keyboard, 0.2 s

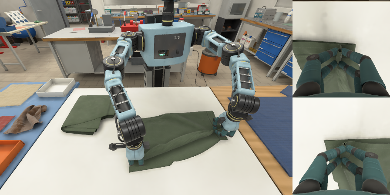R -48 540 270, 0 100 9, -7 -9 99, 0, tips 18 4 127, 19 17 129, -19 8 132, -19 -7 132. L 358 541 402, 0 98 17, 6 17 -98, 2, tips 18 6 127, 19 -12 128, -19 -16 129, -19 0 127. Base. Camera 571, -1 62 78, 100 1 0

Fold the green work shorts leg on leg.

R> z65 thumb 0 -40 5 index 0 39 8 middle 0 52 12 ring 0 -52 12 L> z67 thumb 0 37 5 index 0 -42 9 middle 0 -42 9 ring 0 49 9
